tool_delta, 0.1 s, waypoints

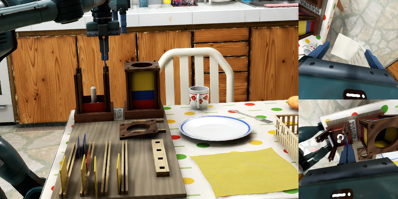R -164 312 1572, 1 100 -5, 100 0 9, 1. L -125 253 1836, 1 100 0, -31 0 95, 110. Base. Camera 532, -1 29 96, 100 3 0

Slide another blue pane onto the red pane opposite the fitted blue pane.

R500500502500500500499 L501500500 B500500500
